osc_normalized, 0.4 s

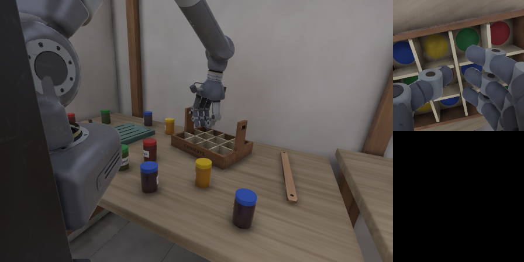R 529 -321 136, 5 11 -99, 86 49 10, 14, tips 0 -20 176, 30 17 178, 0 18 178, -30 17 178. Base. Camera -227 -222 364, 94 -8 -33, -7 -100 5

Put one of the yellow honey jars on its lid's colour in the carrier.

[-0.002, 0.001, 0.009, 0.003, 0.007, -0.005, 0.81, 0.000, 0.000, 0.000, 0.000, 0.000, 0.000, 0.000, 0.000, 0.000, 0.000, 0.000, 0.000, 0.000, 0.000, 0.000]
